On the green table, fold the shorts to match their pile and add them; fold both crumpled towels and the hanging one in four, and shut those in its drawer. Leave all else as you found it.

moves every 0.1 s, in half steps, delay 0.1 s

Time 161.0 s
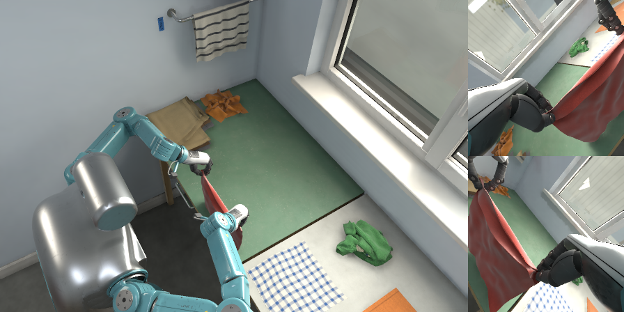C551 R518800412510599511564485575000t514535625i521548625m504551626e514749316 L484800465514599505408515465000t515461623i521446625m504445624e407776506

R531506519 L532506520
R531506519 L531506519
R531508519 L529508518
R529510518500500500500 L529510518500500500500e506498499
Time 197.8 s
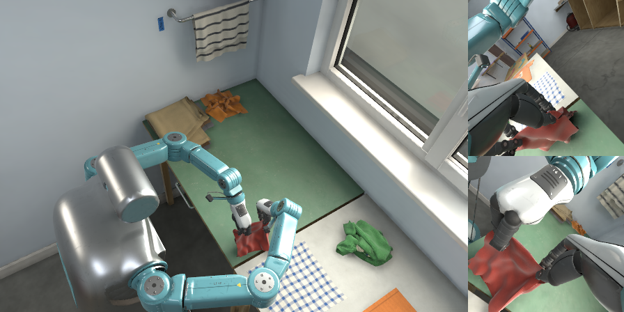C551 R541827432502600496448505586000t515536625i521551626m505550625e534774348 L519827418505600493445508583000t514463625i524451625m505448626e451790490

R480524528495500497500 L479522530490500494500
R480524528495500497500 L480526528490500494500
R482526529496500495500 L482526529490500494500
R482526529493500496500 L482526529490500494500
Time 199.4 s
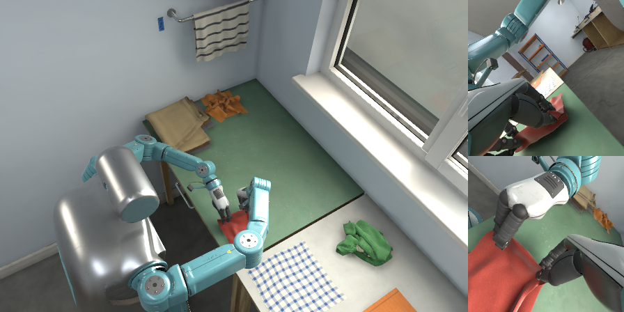C551 R525848455514596477450527583000t515536625i521551626m505550625e522781380 L504848441524590463450544575000t514463625i524451625m505448626e415814502

R492512514497500498500 L491514515495500497500
R496506507 L495508509
R498502503 Le498496503
hold
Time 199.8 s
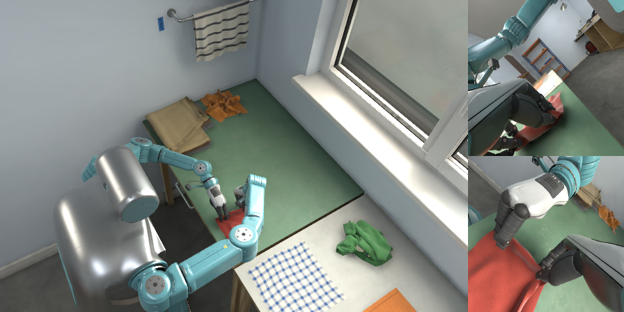C551 R523850457515596474451529582000t515536625i521551626m505550625e520782383 L502851444526588460451548573000t514463625i524451625m505448626e412815502

hold
hold
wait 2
L499500497498500499500
hold
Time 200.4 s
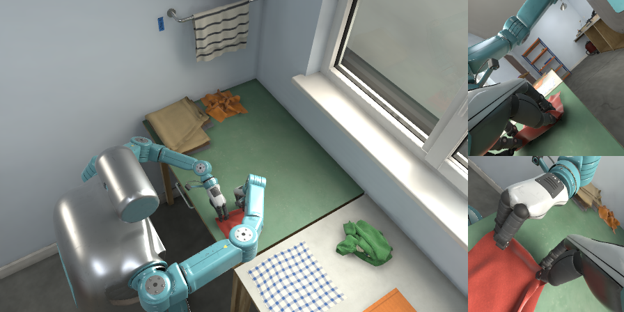C551 R523850457515596475451529582000t515536625i521551626m505550625e520782383 L502851444526588460451548573000t514463625i524451625m505448626e412815502

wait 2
Rt501516494i500490496m500498498 L500498500t503483494i497508497m500504497
Rt500500499i501506501m499512501 Lt502499499i498494501m499490500
R502498501t499482500i500522501m499528502 L500496500t501519500i499473502m499476500
Rt499475500i500528500m500529501 Lt502524500i499468500m500472500
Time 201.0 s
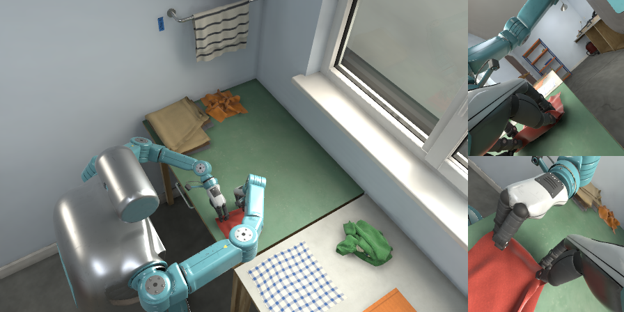C551 R524850457515596475451529582004t516537624i522554626m504557625e520782383 L502850443526588460452548573003t514463625i522448626m504443626e412815502

R500496500t500477500i499522499m500520499 L500496500t501525499i499474498m500481499
R498496499t500488499i499513498 L500496500t500513499m500491499
R498494499 L500496500t500505499i499496499
R500494500 L499494502502500501500
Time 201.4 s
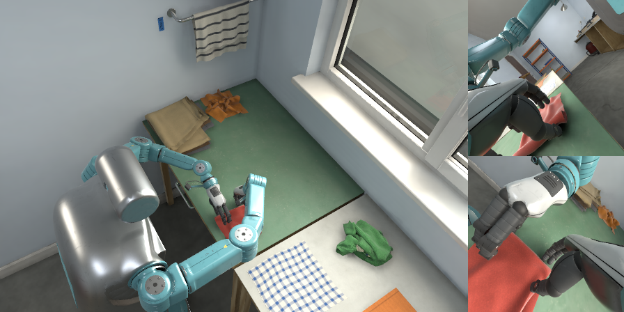C551 R523850457515596475451529582054t515512624i521580626m504582625e520781383 L502850443526588460452548573054t515488625i521418625m504419625e412815503

R503484502503502502500 L497486505505496503500
R506474501510504504500 L495476509509492505500
R509460501515508507500 L492466514512486507500
R509452501515512509500e521478466 L488458519514482511500
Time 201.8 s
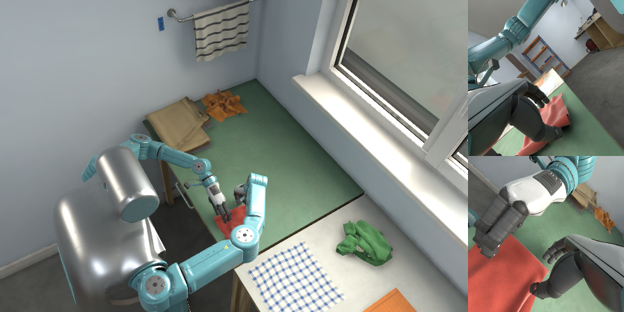C551 R524846458513597479452525584055t515512624i521582625m504582625e523779379 L501846445525590465447543573055t515488624i521418625m504418625e411809506

R509456501515516509500 L485458524514480511500
R511462502515518507500 L485464528512476512500
R513468498515520507500 L487468529510474511500
R513472494513520506500 L488470530508472510500e482462517
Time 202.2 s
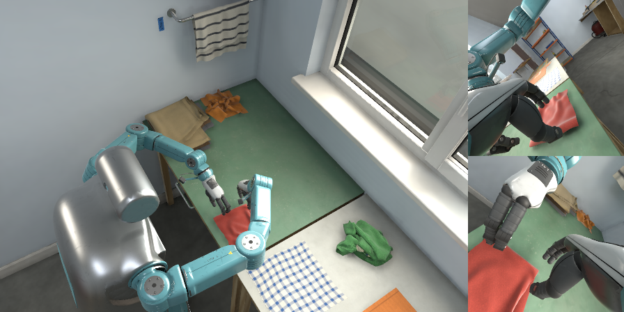C551 R526837458505599489461512591055t515512624i521582625m504582625e527776372 L498838451523595478433532567055t515488624i521418625m504418625e408800511

R516476489511522505500 L490472531508472510500
R518476485512524503500 L493474534508472510500
R519478481512524503500 L497474536505472510500
R522480476511526502500 L497476536505472510500
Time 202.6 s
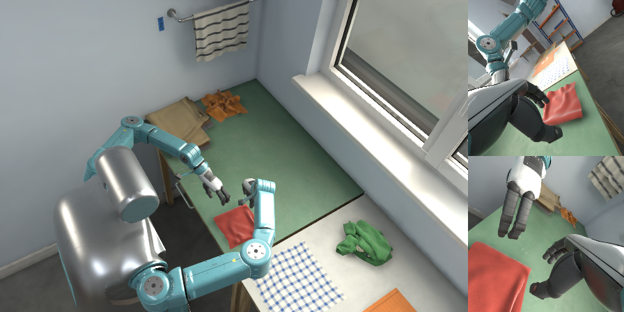C551 R530831456501600497477503597055t515512624i521582625m504582625e531773363 L496832458519597488419523553055t515488624i521418625m504418625e405794514

R527482472511528502500 L499478539505470510500
R527482467509528501500e510474450 L499480539504468509500
R528484466507530500500e507470450 L503482542505468508500
R529486461507532500500e505474449 L503484544503468507500
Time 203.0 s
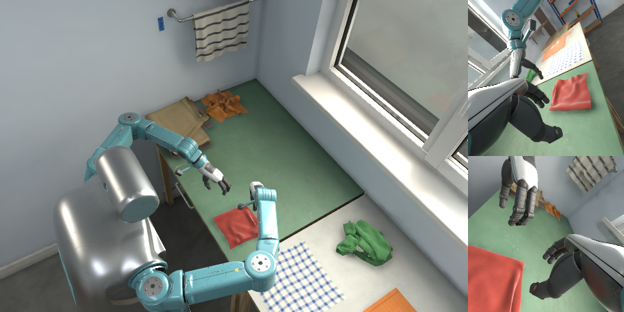C551 R535827450500600505497495600055t515512624i521582625m504582625e533768352 L495828467514599494407516534055t515488624i521418625m504418625e404791515

R531490458506534501500e503478445 L505486545501468506500
R530490455504534500500e502482452 L507488546501466506500
R530494455503534499500e499484455 L508492545501466506500
R529496457503532499500e499488460 L510496541501470503500
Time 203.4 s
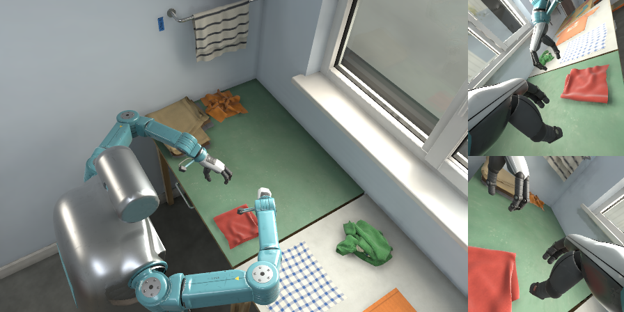C551 R541825442502600509522491597055t515512624i521582625m504582625e533764342 L496825477511599498401511511055t515488624i521418625m504418625e404789515

R525498464503528499500 L508498533502476501500
R518500471500520500500 L505498526502482501500
R509498485500510500500 L503498514500490500500
hold
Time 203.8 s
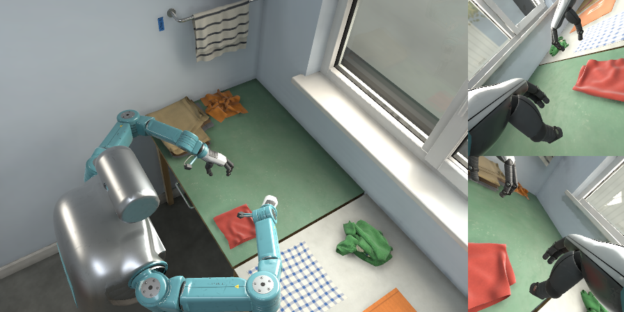C551 R546825435504599510539490592055t515512624i521582625m504582625e533764336 L498824483510600500401510494055t515488624i521418625m504418625e404789515

hold
hold
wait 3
R498502499
hold
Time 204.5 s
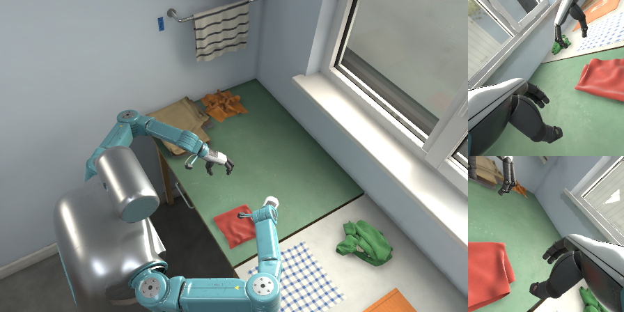C551 R546825434504599510539490591055t515512624i521582625m504582625e533764336 L498825483510599500401510494055t515488624i521418625m504418625e404789515

hold
hold
B503502501
B511507504
B524514508
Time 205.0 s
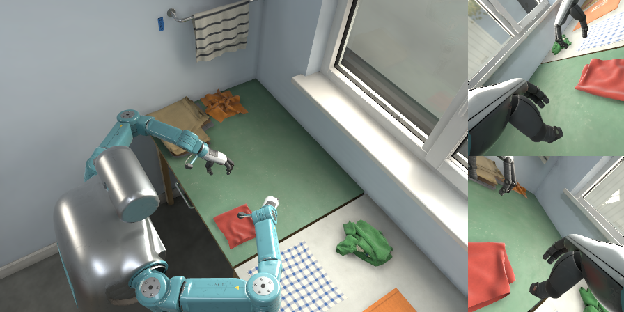C551 R547824436504599510539489592055t515512624i521582625m504582625e534764339 L498824485510599501401510493055t515488624i521418625m504418625e404789517

B536520512
B544525514
B549528516
B551530517
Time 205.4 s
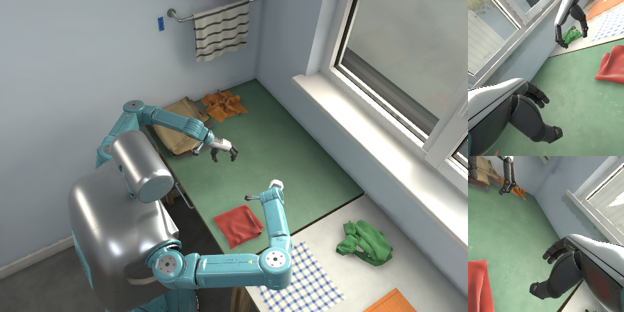C551 R554825462503599510535489593055t515512624i521582625m504582625e546764363 L503824508510599501401510489055t515488624i521418625m504418625e408789536

B549529516
B544526514
B536521512
R500498497500502500500 B525514509
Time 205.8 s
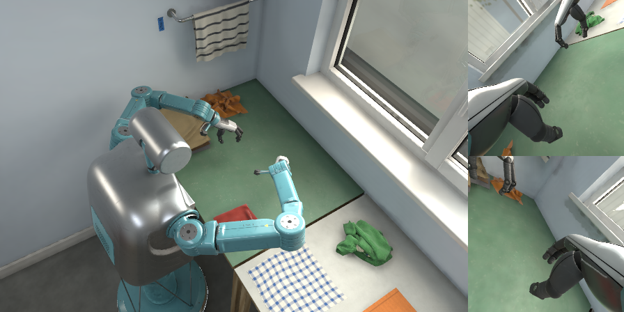C551 R561825489503599510530490595055t515512624i521582625m504582625e557764390 L508825533510600501402510485055t515488624i521418625m504418625e412789556

B513507505
hold
hold
hold
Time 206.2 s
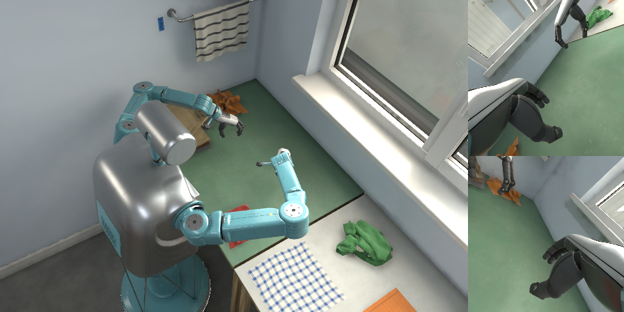C551 R562825493503599510530490595055t515512624i521582625m504582625e559764395 L508824537510599501402510484055t515488624i521418625m504418625e412789559

hold
hold
hold
L502500511500498500500t500502500i500498500m500498500
